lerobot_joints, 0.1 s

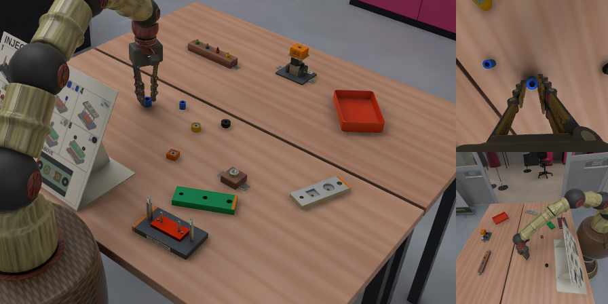R joints -37 48 11 65 0 56 -42, 630 445 39, -1 -1 -100, -98 20 1, 26. Torso joints 233. Base. Camera -245 -981 1100, 52 60 -61, 78 -62 5
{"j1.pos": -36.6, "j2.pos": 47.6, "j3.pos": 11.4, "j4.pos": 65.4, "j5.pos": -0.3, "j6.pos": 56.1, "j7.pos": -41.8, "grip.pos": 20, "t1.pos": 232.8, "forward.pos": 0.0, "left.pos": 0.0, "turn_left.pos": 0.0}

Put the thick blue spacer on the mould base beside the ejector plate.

{"j1.pos": -36.1, "j2.pos": 45.2, "j3.pos": 11.3, "j4.pos": 66.8, "j5.pos": -0.3, "j6.pos": 57.2, "j7.pos": -42.5, "grip.pos": 0, "t1.pos": 232.8, "forward.pos": 0.2, "left.pos": 0.2, "turn_left.pos": 0.0}
